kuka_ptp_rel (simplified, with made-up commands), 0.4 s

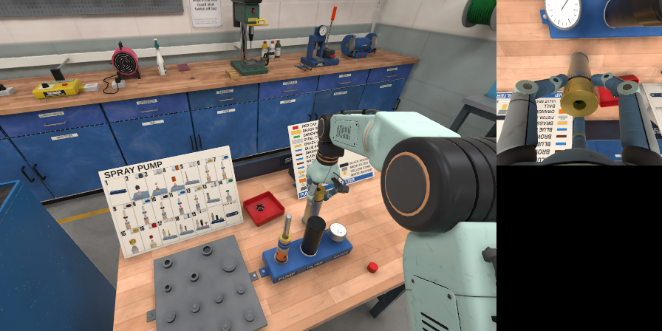R joints 0 32 73 0 64 -81, 573 5 139, 0 0 -100, 15 99 0, 40, tips 0 -28 146, 24 15 146, -24 14 146. Torso joints 200. Base. Camera 64 213 669, 78 2 -63, 3 -100 0

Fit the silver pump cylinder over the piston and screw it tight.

PTP_REL {A1 -0.10, A2 -0.71, A3 -0.50, A4 -0.02, A5 1.27, A6 -2.14}
GRIP(25.1)
